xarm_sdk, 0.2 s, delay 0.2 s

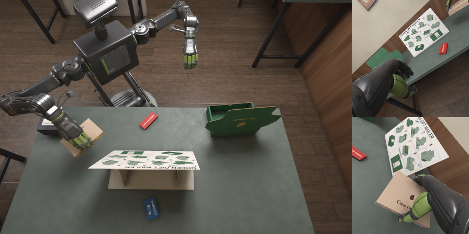R 386 -366 933, 0 -1 -100, 99 15 -1, 96, tips 15 -9 123, 21 112 119, 4 112 123, -12 112 118, -28 105 102. L 384 284 954, 26 -22 -94, -72 61 -34, 31, tips 15 -24 124, 21 -70 125, 4 -70 125, -13 -70 121, -27 -72 109. Base. Camera 915 -249 1763, -35 30 -89, 64 77 1
right.set_servo_cartesian([385.6, -366.4, 932.6, -179.7, 0.3, 98.7])
right.set_gripper_position(850)
right.move_thumb(15.3, -8.9, 122.9)
right.move_index(21.1, 112.3, 118.9)
right.move_middle(4.2, 111.5, 123.4)
right.move_ring(-12.2, 112.3, 118.3)
right.move_little(-28.2, 105.5, 101.5)
left.set_servo_cartesian([383.8, 284.0, 954.5, -160.3, -0.2, -130.3])
left.set_gripper_position(272)
left.move_thumb(15.2, -24.2, 124.2)
left.move_index(21.0, -70.1, 125.3)
left.move_middle(4.0, -69.8, 125.5)
left.move_ring(-12.6, -69.9, 121.2)
left.move_little(-27.1, -72.2, 108.9)
base.move(0.0, 0.0, 0.0)

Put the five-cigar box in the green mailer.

right.set_servo_cartesian([373.1, -297.2, 945.9, -180.0, 0.3, 91.6])
right.set_gripper_position(803)
right.move_thumb(12.9, 7.2, 124.9)
right.move_index(21.0, 107.7, 120.8)
right.move_middle(4.0, 99.8, 125.3)
right.move_ring(-11.7, 108.6, 119.5)
right.move_little(-28.4, 106.4, 101.0)
left.set_servo_cartesian([384.4, 285.0, 953.9, -160.3, -0.3, -130.3])
left.set_gripper_position(271)
left.move_thumb(15.2, -23.5, 123.8)
left.move_index(21.1, -70.3, 125.3)
left.move_middle(4.0, -70.4, 124.8)
left.move_little(-27.1, -72.1, 108.9)
base.move(0.0, 0.1, 0.0)
